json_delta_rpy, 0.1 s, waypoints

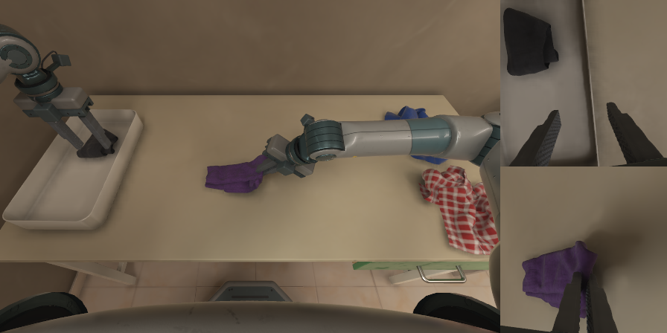R 503 -36 865, 29 44 -85, -23 -83 -51, 8. L 527 443 959, 0 1 -100, 4 -100 -1, 66. Base. Head 0 55. Camera 127 1 1421, 57 0 -82, 0 -100 0

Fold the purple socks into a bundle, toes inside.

{"right": {"position": {"x": -0.8, "y": -29.4, "z": -24.0}, "rotation": {"roll": 7.2, "pitch": 2.2, "yaw": -2.4}}, "left": {"position": {"x": 0.2, "y": 0.5, "z": -0.6}}, "base": {"forward": -0.8, "left": 0.0, "turn_left": 0.0}, "head": {"pan": 0.2, "tilt": 0.0}}
